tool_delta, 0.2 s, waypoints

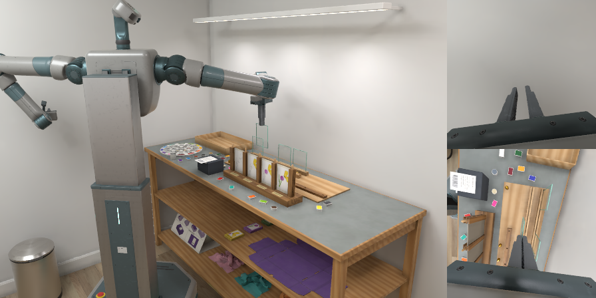R 212 500 2104, 3 100 -1, 80 -2 59, 2. L -1056 413 2169, -36 -4 93, 93 1 36, 22. Base. Camera 774, -1 30 96, 100 2 0

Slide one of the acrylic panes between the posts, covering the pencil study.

R483426470501499501498 L500500501500500500500 B500500500
